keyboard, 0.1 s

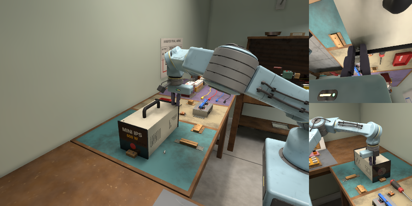R 87 278 708, -1 100 0, -86 -1 51, 12. Camera 1209, 0 37 93, 100 1 0

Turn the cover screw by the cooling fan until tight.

> a4 w2
